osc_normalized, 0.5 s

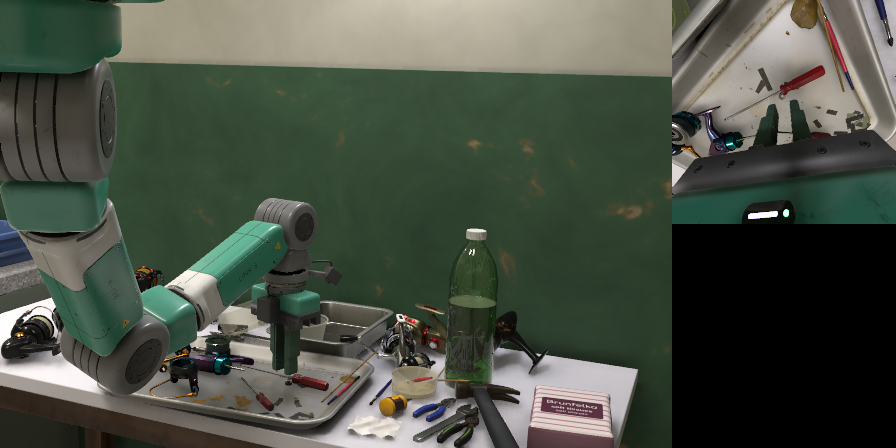R 529 15 789, 2 -1 -100, -36 -93 0, 18. Camera -611 -563 1236, 90 39 -17, 41 -91 3

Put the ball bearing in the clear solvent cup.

[0.003, -0.005, -0.064, 0.002, 0.001, 0.023, 0.68]
